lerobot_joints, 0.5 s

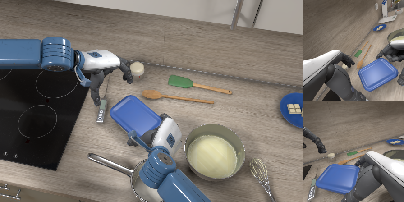R joints 74 6 -94 103 -154 55 -60, 595 367 77, -10 67 -73, 99 16 1, 95, tips 21 -13 176, 21 145 177, 8 62 111, -14 57 94, -31 56 83. L joints 60 104 -61 131 70 -53 52, 547 523 176, 5 -11 -99, -98 -21 -2, 120, tips 22 4 177, 34 -137 178, 9 -137 178, -14 -57 94, -31 -56 85. Torso joints 410. Camera 309 -103 1056, 30 48 -82, 84 -54 0
{"right_j1.pos": 74.1, "right_j2.pos": 6.2, "right_j3.pos": -93.9, "right_j4.pos": 103.2, "right_j5.pos": -153.7, "right_j6.pos": 54.6, "right_j7.pos": -60.5, "right_grip.pos": 70, "right_thumb_x.pos": 20.9, "right_thumb_y.pos": -12.9, "right_thumb_z.pos": 175.9, "right_index_x.pos": 21.0, "right_index_y.pos": 145.0, "right_index_z.pos": 177.3, "right_middle_x.pos": 8.4, "right_middle_y.pos": 62.2, "right_middle_z.pos": 111.2, "right_ring_x.pos": -13.8, "right_ring_y.pos": 57.4, "right_ring_z.pos": 93.7, "right_little_x.pos": -30.8, "right_little_y.pos": 56.1, "right_little_z.pos": 82.8, "left_j1.pos": 59.9, "left_j2.pos": 103.7, "left_j3.pos": -61.4, "left_j4.pos": 130.6, "left_j5.pos": 70.1, "left_j6.pos": -53.0, "left_j7.pos": 51.9, "left_grip.pos": 88, "left_thumb_x.pos": 21.8, "left_thumb_y.pos": 4.2, "left_thumb_z.pos": 177.1, "left_index_x.pos": 33.9, "left_index_y.pos": -136.9, "left_index_z.pos": 178.1, "left_middle_x.pos": 9.1, "left_middle_y.pos": -137.4, "left_middle_z.pos": 177.6, "left_ring_x.pos": -13.8, "left_ring_y.pos": -57.2, "left_ring_z.pos": 94.0, "left_little_x.pos": -30.6, "left_little_y.pos": -55.8, "left_little_z.pos": 84.8, "t1.pos": 409.5}

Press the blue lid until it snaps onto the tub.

{"right_j1.pos": 78.7, "right_j2.pos": 8.5, "right_j3.pos": -91.2, "right_j4.pos": 106.9, "right_j5.pos": -147.6, "right_j6.pos": 56.6, "right_j7.pos": -62.2, "right_grip.pos": 70, "right_thumb_x.pos": 21.0, "right_thumb_y.pos": -13.0, "right_thumb_z.pos": 175.9, "right_index_x.pos": 21.0, "right_index_y.pos": 146.4, "right_index_z.pos": 177.3, "right_middle_x.pos": 8.4, "right_middle_y.pos": 61.7, "right_middle_z.pos": 106.2, "right_ring_x.pos": -13.8, "right_ring_y.pos": 57.5, "right_ring_z.pos": 93.1, "right_little_x.pos": -29.9, "right_little_y.pos": 55.1, "right_little_z.pos": 84.4, "left_j1.pos": 59.8, "left_j2.pos": 103.6, "left_j3.pos": -61.4, "left_j4.pos": 130.6, "left_j5.pos": 70.1, "left_j6.pos": -53.1, "left_j7.pos": 52.0, "left_grip.pos": 88, "left_thumb_x.pos": 21.6, "left_thumb_y.pos": 4.7, "left_thumb_z.pos": 177.1, "left_index_x.pos": 33.9, "left_index_y.pos": -137.0, "left_index_z.pos": 178.1, "left_middle_x.pos": 9.2, "left_middle_y.pos": -138.0, "left_middle_z.pos": 177.8, "left_ring_x.pos": -13.8, "left_ring_y.pos": -57.3, "left_ring_z.pos": 94.4, "left_little_x.pos": -30.4, "left_little_y.pos": -55.9, "left_little_z.pos": 84.8, "t1.pos": 409.5}
